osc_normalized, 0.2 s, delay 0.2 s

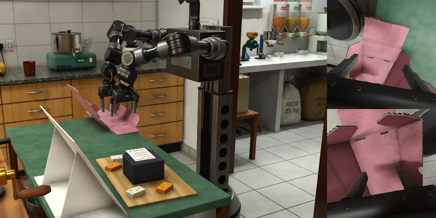R 566 -12 64, -1 0 -100, -100 1 1, 70. L 575 177 92, -1 -32 -95, 100 -1 -1, 110. Base. Camera 1336 1937 618, -47 -84 -26, -87 49 0

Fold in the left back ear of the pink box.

[0.001, 0.001, -0.070, 0.000, 0.000, 0.000, -0.28, -0.012, -0.018, -0.180, -0.004, 0.002, 0.006, -1.00, 0.000, 0.000, 0.000]
